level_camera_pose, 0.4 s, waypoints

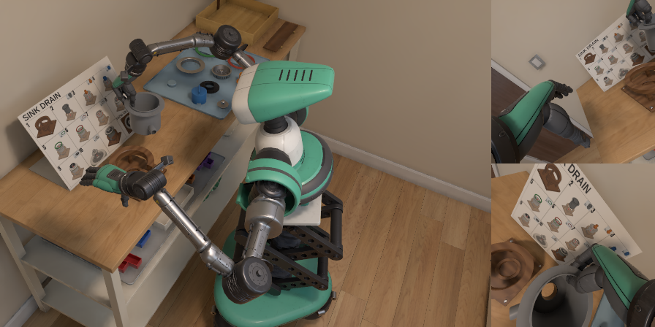R -306 1018 1224, 25 97 -6, -93 26 26, 0, tips 15 39 124, 20 51 125, 4 52 124, -12 47 122, -28 50 109. L -282 965 791, -29 94 18, 81 34 -48, 96, tips 15 12 123, 21 -106 124, 4 -106 125, -13 -107 122, -28 -104 102. Base. Camera 1235, 7 72 69, 100 -10 0
R424754556525597494407526526000t500500500i500500500m500500500r500500500l500500500 L430741448471594518581534452096t500500500i500500500m500500500r500500500l500500500 B500500500

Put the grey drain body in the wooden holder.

R418754527525597505405526481000t503530486i499479490m500493496
